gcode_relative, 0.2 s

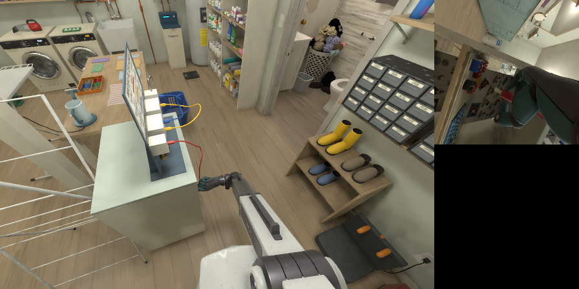R 562 285 725, 49 84 -23, -82 53 21, 15, tips 17 24 104, 18 72 105, 6 36 86, -9 31 79, -18 32 70. Base. Head 0 49. Camera 32 172 1682, 66 0 -75, 0 -100 0

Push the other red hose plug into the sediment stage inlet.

G91 G1 X0.0 Y0.0 Z0.0 A0.0 B0.0 C0.0 S12.2
M100 (thumb) 0.1 3.2 0.0
M100 (index) 0.0 -3.0 0.1
